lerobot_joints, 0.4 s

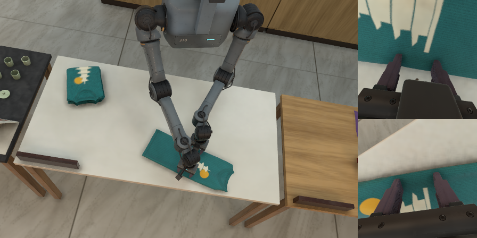R joints 34 -9 -15 47 -8 -82 -123, 587 -73 24, 0 0 -100, -53 -85 0, 57. L joints 15 -10 -34 72 36 -91 -32, 462 5 24, 0 0 -100, -53 -85 0, 57. Torso joints 608. Base. Camera 1076 -362 1555, -46 17 -87, 14 98 12
{"right_j1.pos": 34.1, "right_j2.pos": -8.8, "right_j3.pos": -14.8, "right_j4.pos": 47.3, "right_j5.pos": -8.1, "right_j6.pos": -82.2, "right_j7.pos": -122.7, "right_grip.pos": 61, "left_j1.pos": 15.3, "left_j2.pos": -10.2, "left_j3.pos": -34.2, "left_j4.pos": 72.4, "left_j5.pos": 35.9, "left_j6.pos": -90.8, "left_j7.pos": -32.4, "left_grip.pos": 60, "t1.pos": 608.2, "forward.pos": 0.0, "left.pos": 0.0, "turn_left.pos": 0.0}

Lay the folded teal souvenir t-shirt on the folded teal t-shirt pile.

{"right_j1.pos": 34.2, "right_j2.pos": -8.9, "right_j3.pos": -14.8, "right_j4.pos": 46.5, "right_j5.pos": -8.0, "right_j6.pos": -81.6, "right_j7.pos": -122.6, "right_grip.pos": 61, "left_j1.pos": 15.3, "left_j2.pos": -10.3, "left_j3.pos": -34.1, "left_j4.pos": 72.1, "left_j5.pos": 35.8, "left_j6.pos": -90.5, "left_j7.pos": -32.3, "left_grip.pos": 60, "t1.pos": 608.2, "forward.pos": 0.0, "left.pos": 0.0, "turn_left.pos": 0.0}
